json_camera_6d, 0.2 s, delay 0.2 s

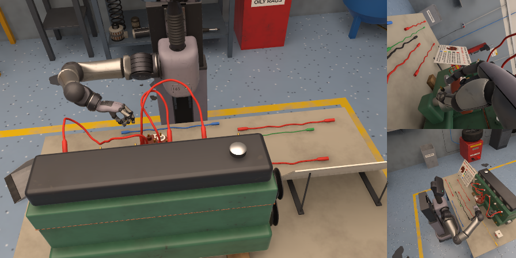R -241 -19 1234, 38 79 47, 92 -28 -27, 1, tips 17 32 104, 18 66 105, 4 25 74, -10 51 87. Base. Camera 1102, -4 -69 -72
{"arm": {"position": [-0.241, -0.019, 1.234], "rotation": [0.078, -0.538, 0.839, 0.921, -0.284, -0.267], "gripper": 0.001, "thumb": [0.017, 0.032, 0.104], "index": [0.018, 0.066, 0.105], "middle": [0.004, 0.025, 0.074], "ring": [-0.010, 0.051, 0.087]}, "base": [0.000, 0.000, 0.000]}

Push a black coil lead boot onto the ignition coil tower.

{"arm": {"position": [-0.239, -0.020, 1.234], "rotation": [0.077, -0.537, 0.840, 0.922, -0.282, -0.264], "gripper": 0.002, "thumb": [0.017, 0.032, 0.104], "index": [0.018, 0.066, 0.105], "middle": [0.004, 0.027, 0.067], "ring": [-0.010, 0.054, 0.092]}, "base": [-0.013, 0.059, 0.000]}
